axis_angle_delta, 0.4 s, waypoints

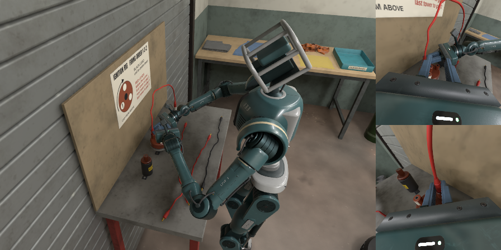R 587 -72 120, 62 72 -31, 76 -64 1, 14. L 504 -6 212, 48 -85 -22, -87 -50 -1, 32. Base. Camera 138 994 1012, 19 -78 -60, -97 -25 2

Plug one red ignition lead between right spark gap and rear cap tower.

right position: 0.0 0.0 -1.3; rotation: -0.63 0.77 -0.01 1.5; gripper: 0.0
left position: 0.3 0.0 -0.2; rotation: 0.02 0.99 0.11 0.2
base: 0.0 0.0 0.0
